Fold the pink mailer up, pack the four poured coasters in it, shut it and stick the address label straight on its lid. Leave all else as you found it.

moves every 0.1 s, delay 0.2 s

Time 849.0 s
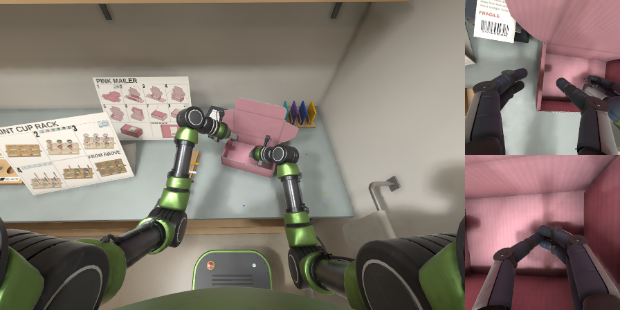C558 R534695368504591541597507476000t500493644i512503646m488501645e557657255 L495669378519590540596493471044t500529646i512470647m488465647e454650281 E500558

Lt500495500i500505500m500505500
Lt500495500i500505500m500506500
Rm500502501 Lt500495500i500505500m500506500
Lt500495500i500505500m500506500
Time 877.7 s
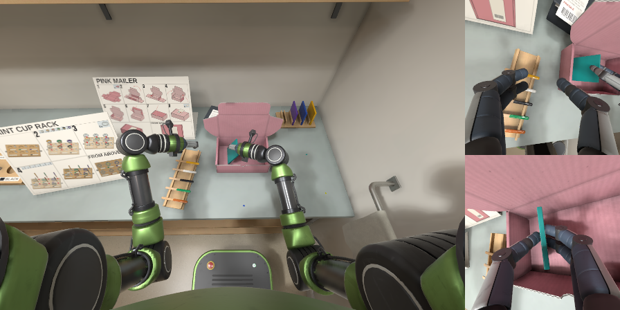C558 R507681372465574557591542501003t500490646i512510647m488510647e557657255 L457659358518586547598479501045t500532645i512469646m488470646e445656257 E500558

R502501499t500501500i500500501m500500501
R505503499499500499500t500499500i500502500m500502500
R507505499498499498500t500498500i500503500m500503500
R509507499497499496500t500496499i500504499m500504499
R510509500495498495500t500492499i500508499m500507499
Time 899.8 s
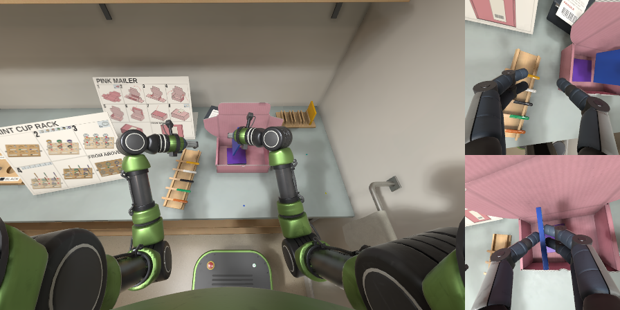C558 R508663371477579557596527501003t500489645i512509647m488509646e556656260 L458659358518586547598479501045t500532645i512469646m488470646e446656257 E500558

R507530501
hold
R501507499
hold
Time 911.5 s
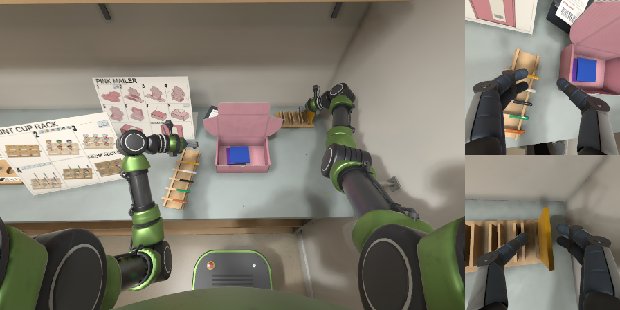C558 R602678431519579558597476501044t500469646i512530647m488530647e582619317 L457659358518586547598479501045t500532645i512469646m488470646e445656257 E500558

R500503498t500506500i500495500m500495500
Ri500495500m500495500
Rt500506500i500495500m500495500
Rt500506500i500495500m500495500
Rt500506500i500495500m500495500
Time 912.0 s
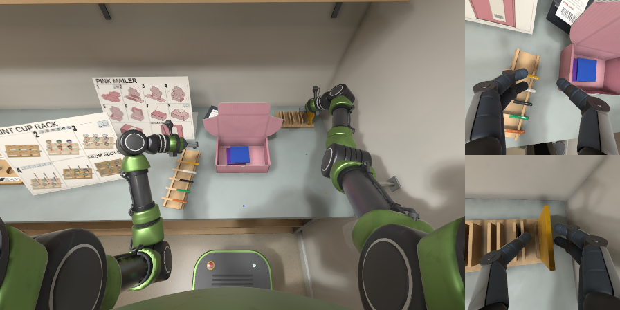C558 R602679431519579558597476501033t500475646i512525647m488525647e582619317 L457659358518586547598479501045t500532645i512469646m488470646e445656257 E500558

Rt500506500i500495500m500495500
Rt500506500i500495500m500495500
Rt500506500i500495500m500495500
Rt500506500i500495500m500495500
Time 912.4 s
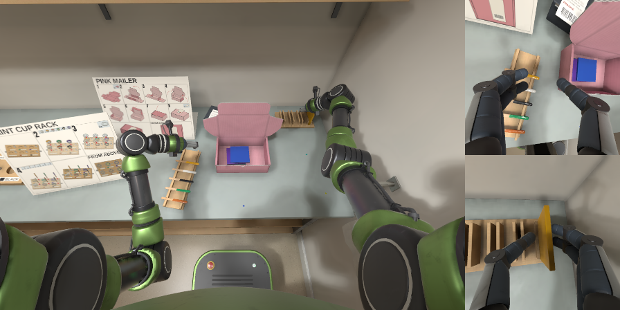C558 R602679431519579558597476501019t500483646i512519647m488519647e582619317 L457659358518586547598479501045t500532645i512469646m488470646e445656257 E500558

Rt500506500i500495500m500495500
Rt500506500i500495500m500495500
Rt500506500i500495500m500495500
Rt500504500i500498500m500495500
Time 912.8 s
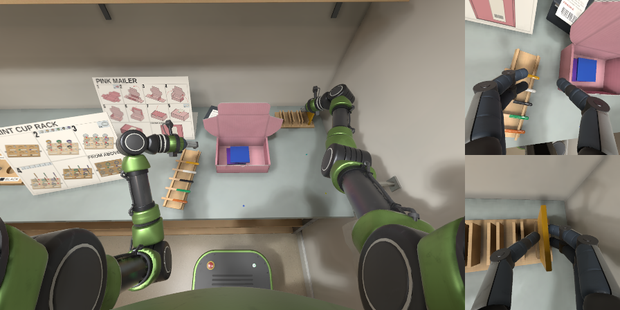C558 R602679431519579558597476501007t500490646i512514647m488514647e582619317 L457659358518586547598479501045t500532645i512469646m488470646e445656257 E500558

Rt500500499i500500499m500495500
Rt500504498i500497499m500498499
Rt500508497i500493498m500496498
Rt500512495i500491497m500494497
Rt500513494i500490496m500492496
Rm500491496
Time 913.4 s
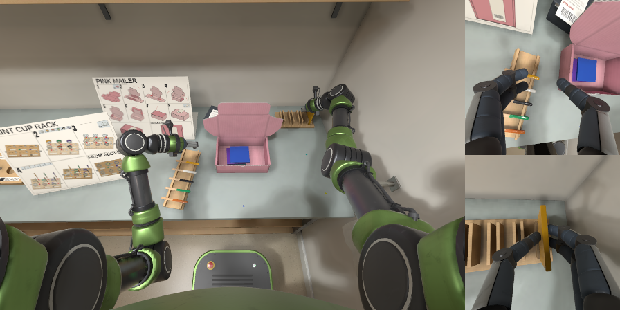C558 R602679431519579558597476501004t500491646i512514647m488511647e582619317 L457659358518586547598479501045t500532645i512469646m488470646e445656257 E500558

Rt500511495i500490496
hold
R499498499
R499494499
R498490499
R497483499
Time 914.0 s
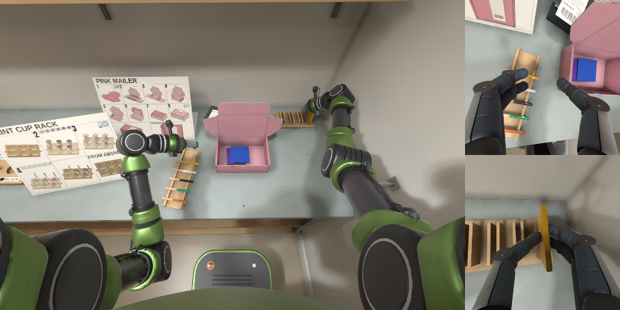C558 R602679431519579558597476501003t500492645i512513647m488511647e582619317 L457659358518586547598479501045t500532645i512469646m488470646e445656257 E500558

R495477498
R494468498
R492462498
R491457499
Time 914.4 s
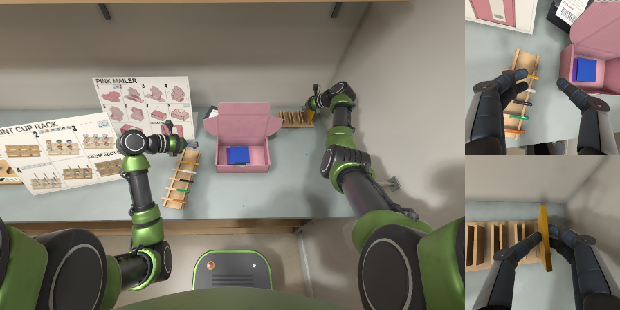C558 R601674431519579558597476501003t500492645i512513647m488511647e581621316 L457659358518586547598479501045t500532645i512469646m488470646e445656257 E500558

R490454499
R491454499
R492457499
R494469498
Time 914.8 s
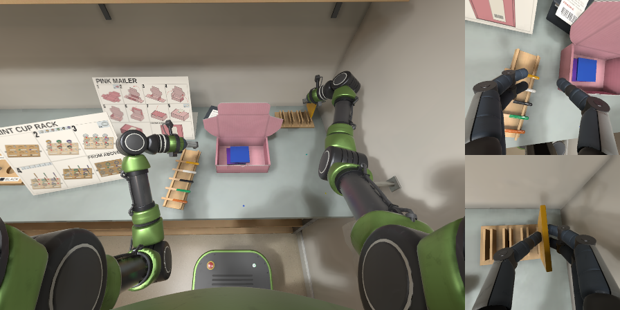C558 R598660431519579558597476501003t500492645i512513647m488511647e580621316 L457659358518586547598479501045t500532645i512469646m488470646e445656257 E500558

R496481498
hold
hold
hold
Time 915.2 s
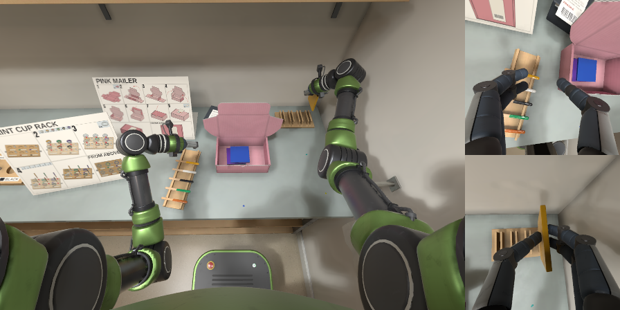C558 R597652431519579558597476501003t500492645i512513647m488511647e579620317 L457659358518586547598479501045t500532645i512469646m488470646e445656257 E500558

hold
R489499474500500502500
R479500448500500504500
R470501426500500505500
R467500417500500506500
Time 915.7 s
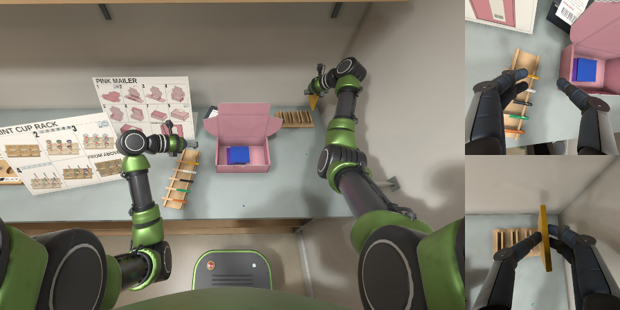C558 R596652427518580558597477501003t500492645i512513647m488511647e578626312 L457659357518586547598479501045t500532645i512469646m488470646e445656256 E500558

R466500413500500506500
R465501413499500507500
R464501414499500507500
R461501417499500507500
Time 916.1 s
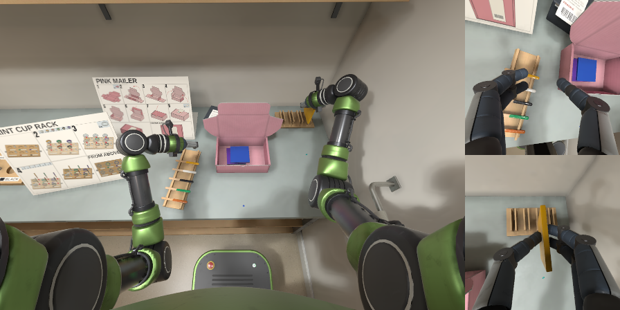C558 R586652403514580558599483501003t500492645i512513647m488511647e573643293 L457659358518586547598479501045t500532645i512469646m488470646e445656257 E500558

R452502425499500508500
R441504437499500510500
R429505457500500511500
R420507475500500512500
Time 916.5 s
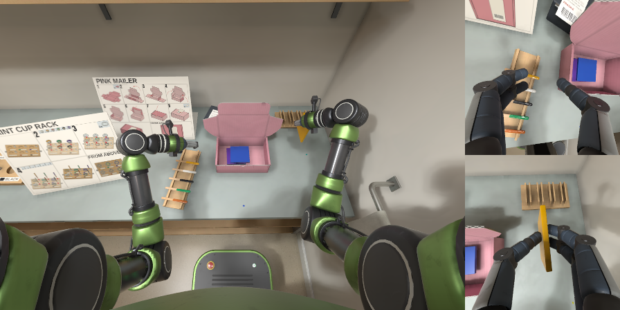C558 R573653379508581558600490500003t500492645i512513647m488511647e566652274 L457659358518586547598479501045t500532645i512469646m488470646e445656257 E500558

R415508489500499512500
R414508497500499512500
R413508500500499512500
R413508501500500512500
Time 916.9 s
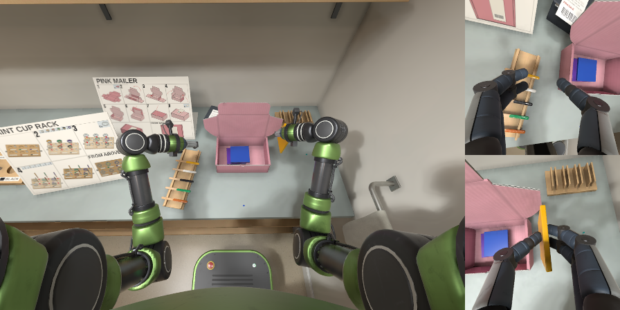C558 R549655371498582558600502500003t500492645i512513647m488511647e560655265 L457659358518586547598479501045t500532645i512469646m488470646e445656257 E500558

R413508502500500512500
R418510502500500513500
R443522502500500516500
R473535503500499519500
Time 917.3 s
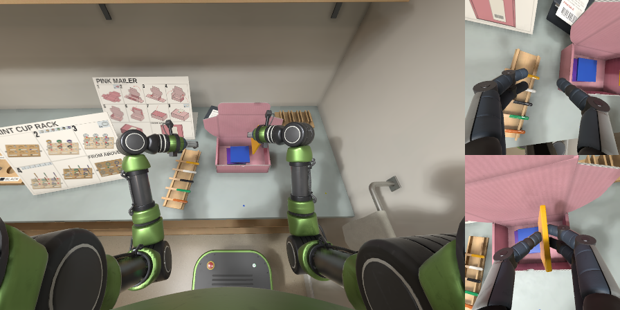C558 R522658371488581557599514500003t500492645i512513647m488511647e555655264 L457659358518586547598479501045t500532645i512469646m488470646e445656257 E500558

R498545503501500521500
R510546503501500520500
R511538502501501515500
R507527501
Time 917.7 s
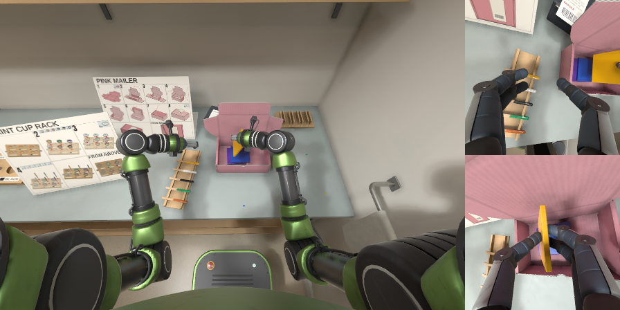C558 R512668372473578557594533501003t500492645i512513647m488511647e557656258 L457659358518586547598479501045t500532645i512469646m488470646e446656257 E500558

hold
R501507499500500501500
hold
hold
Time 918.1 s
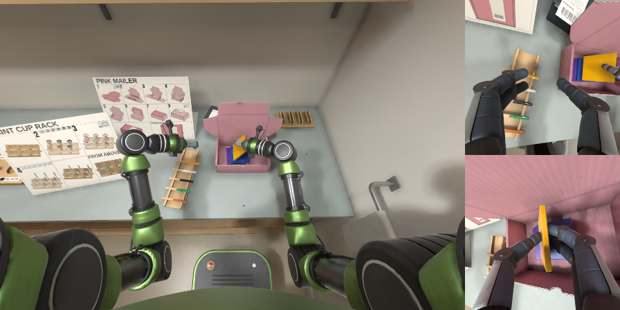C558 R513677373465574557591542501003t500492645i512513647m488511647e557657256 L457659358518586547598479501045t500532645i512469646m488470646e445656257 E500558

hold
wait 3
Rt500510496m500490496
hold
hold
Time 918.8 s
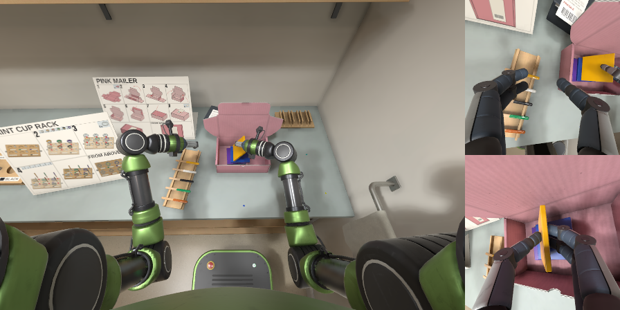C558 R514677373465574557591542501003t500492646i512513647m488511647e557657256 L457659358518586547598479501045t500532645i512469646m488470646e445656257 E500558

R501501498t500505498i500495499m500495498
R501503496t500501500i500501500m500501500
R502505496499499499500t500499500i500502500m500502500
R504506497498499498500t500497500i500503500m500503500
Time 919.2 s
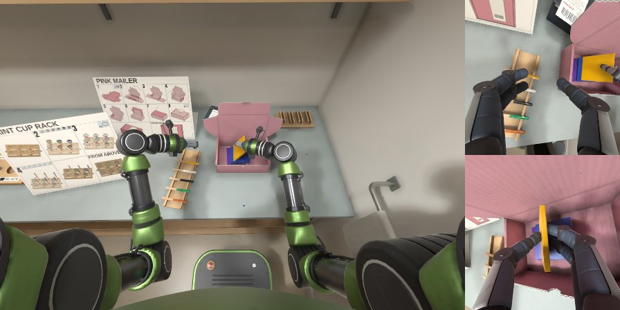C558 R514678373465574557591542501004t500491646i512513647m488512647e557657256 L457659358518586547598479501045t500532645i512469646m488470646e445656257 E500558

R505506498497498496500t500496500i500503500m500504500
R506507499495498495500t500489499i500507499m500507500
R506508500494498494500t500482499i500515499m500515500
R506509500492497494500t500476500i500521500m500522500
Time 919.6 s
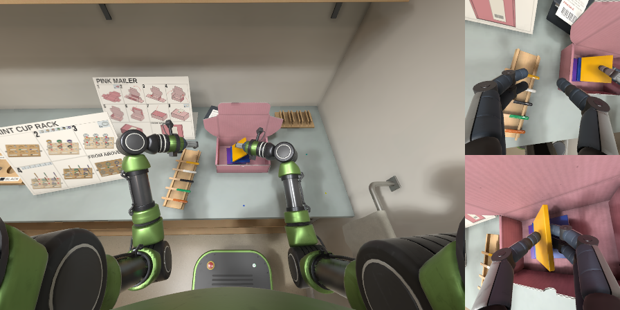C558 R515680372467577555592539501013t500487646i512518647m488516647e557657257 L457659358518586547598479501045t500532645i512469646m488470646e445656257 E500558

R506510500492497493500t500477500i500523500m500522500
R505511500491497493500i500516500m500515500
R506511501492497493500
R507511500493498494500i500502500
